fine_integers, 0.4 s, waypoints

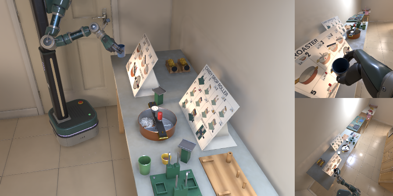R 275 -519 203, 66 -20 -72, -28 -96 1, 50, tips 15 12 125, 24 78 125, 6 76 126, -10 43 56, -22 42 51. Base. Camera -522 -2112 1048, 44 69 -58, 84 -54 0
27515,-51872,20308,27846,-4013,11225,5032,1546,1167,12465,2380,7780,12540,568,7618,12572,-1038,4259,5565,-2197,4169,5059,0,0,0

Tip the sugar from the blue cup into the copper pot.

32856,-43504,19832,26816,-6394,10891,3556,1618,3158,12178,2307,6888,12432,620,6586,12236,-1060,4281,5545,-2123,4091,5140,-1,-3,-1
